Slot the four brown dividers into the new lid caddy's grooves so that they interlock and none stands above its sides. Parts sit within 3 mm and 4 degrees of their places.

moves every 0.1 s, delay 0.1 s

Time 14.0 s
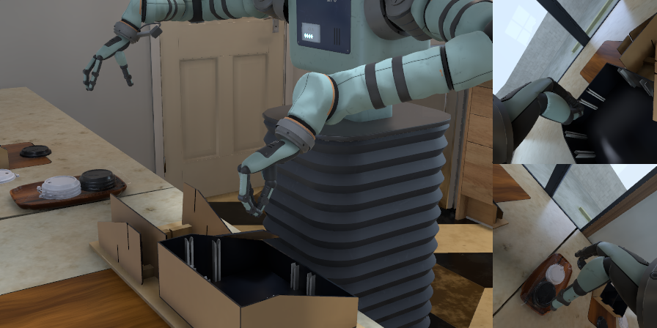C518 R420574629500600500414500449081t513490603i518589604m503590605e466534710 L503596484495599489587510548000t512465603i516458605m503458603e594532481

L494502509511488491500i501489501
L493504512513485489500
L492505514514483487500t500501501i501498500
L491505514515482486500e464504500
L491505513516481486500e465501501
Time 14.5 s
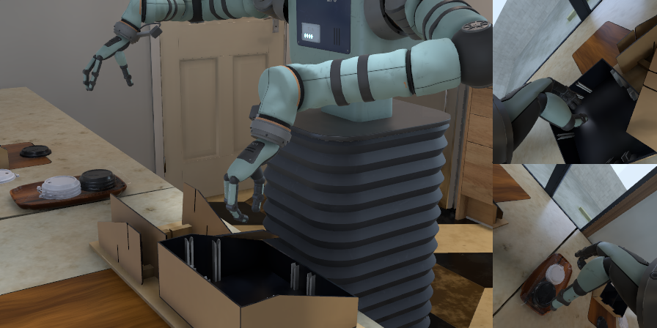C518 R420574629500600500414500449081t513490603i518589604m503590605e466534710 L500599489511599509574486566020t513477604i517444606m503444605e581536481

L491505514516481486500
L492505514515482487500
L493505514515482487500
L493506513515483487500
L494505512514485488500
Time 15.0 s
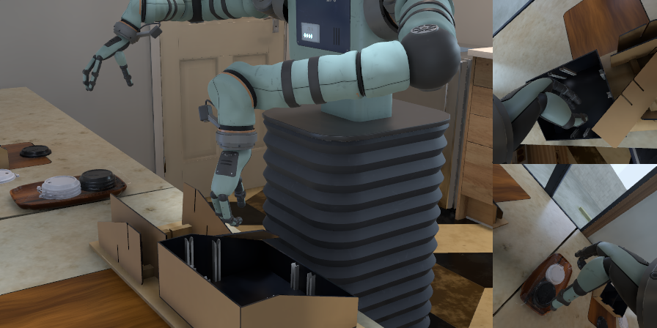C518 R420574629500600500414500449081t513490603i518589604m503590605e466534710 L495603499528584547534445576020t513477605i518444605m503444605e564537483

L495505510511486490500
L496505508509489493500
L498507507507491494500
L499514505505493495500
L500520503504496497500
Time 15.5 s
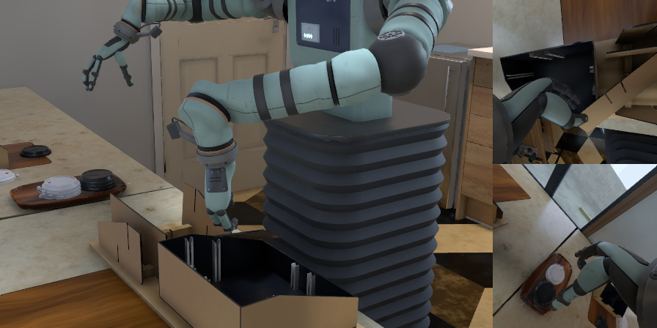C518 R420574629500600500414500449081t513490603i518589604m503590605e466533711 L492606504528567568507428569020t513477605i518444605m503444605e554540486

L501520502502498499500
L501517501
L501509501500500500500
L501502500
hold
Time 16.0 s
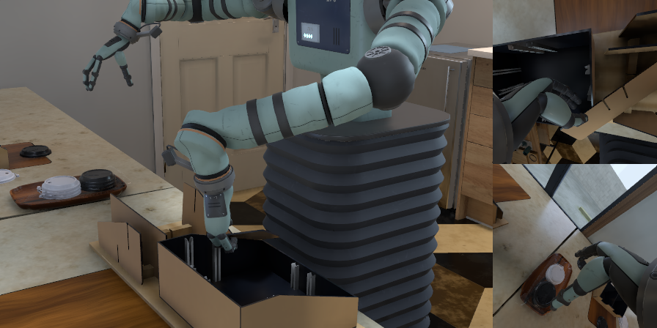C518 R420574629500600500414500449081t513490603i518589604m503590605e466533711 L492615506527562573499424565020t513477605i518444605m503444605e552545489

hold
hold
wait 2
L504501504500499500500
L506504508500499501500
L507505509
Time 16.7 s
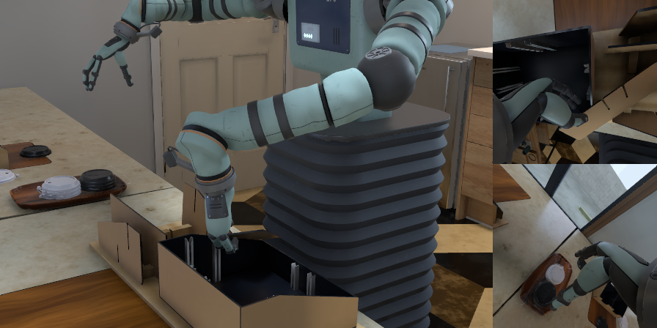C518 R420574629500600500414500449081t513490603i518589604m503590605e466533711 L492616507526563574499424565020t513477605i518444605m503444605e552546489

L507505510
L507505511
L507505510
L504502506
hold
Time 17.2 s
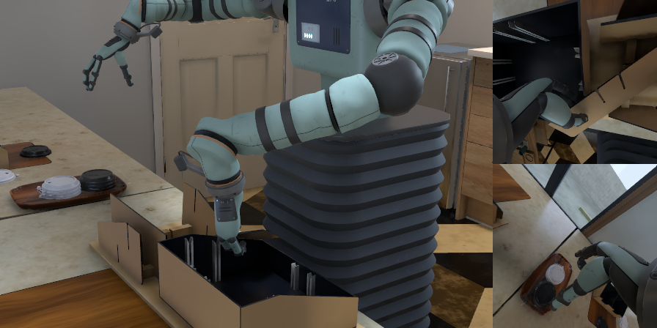C518 R420574629500600500414500449081t513490603i518589604m503590605e466533711 L496620512526563573499424565020t513477605i518444605m503444605e555548488

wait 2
Lt500494500i500505500m500505500
hold
Lt500494500i500505500m500505500
Lt500494500i500506500m500505500
Lt500495500i500505500m500505500
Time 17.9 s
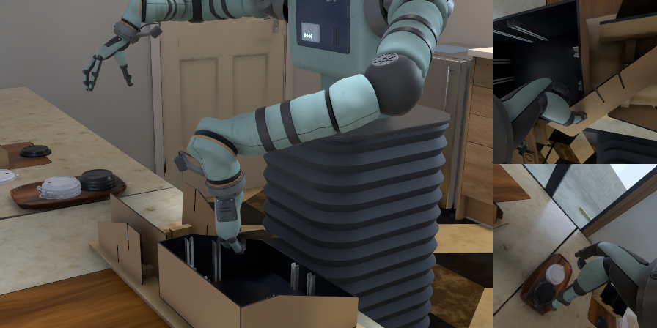C518 R420574629500600500414500449081t513490603i518589604m503590605e466533711 L496620512526563573499424565011t513472605i518448605m503449605e555548488

Lt500495500i500506500m500505500
Lt500494500i500506500m500506500
Lt500497500m500502500
Lt501492497i499505497m500502498
Lt501486494i499508496m501504497
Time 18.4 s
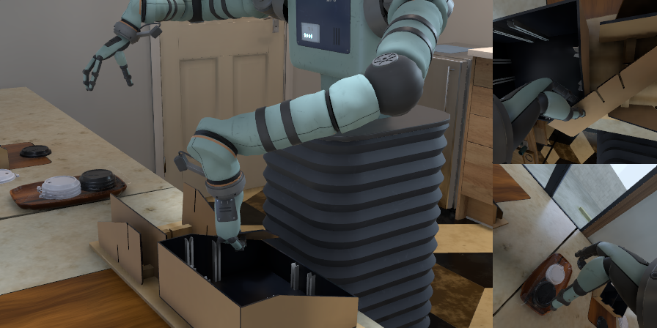C518 R420574629500600500414500449081t513490603i518589604m503590605e466533711 L496620512526563573499424565000t513467606i518454606m503454606e555548488

Lt502482491i499510494m501505496
Lt502483492
Lt502483493i498512495m500506497
L501499500i498512495
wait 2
Lt503483493
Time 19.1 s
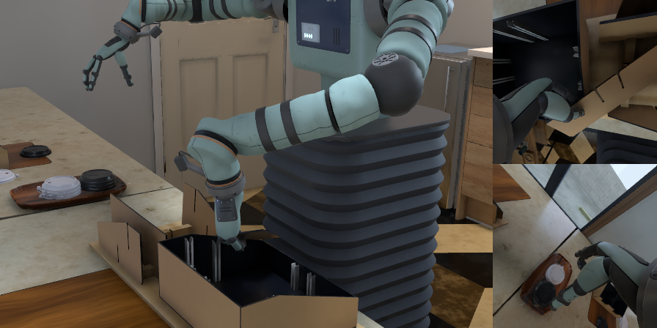C518 R420574629500600500414500449081t513490603i518589604m503590605e466534710 L496620512526563573499424565000t513465604i518455605m503455605e555548488

Li500510496
Lt504483493
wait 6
L501489500
L501477500
L501466500
L501459500
L501455500
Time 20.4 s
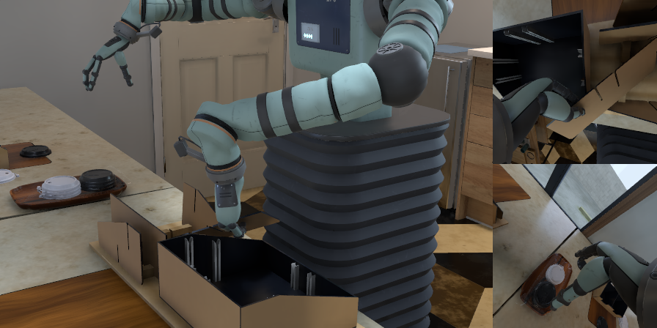C518 R420574629500600500414500449081t513490603i518589604m503590605e466533711 L496611512525563573499424565000t514465604i519454606m503456604e556542486

L501456500
L501461499
L502467498500501500500
L503474495498503503500e506489497
L505481490496506506500
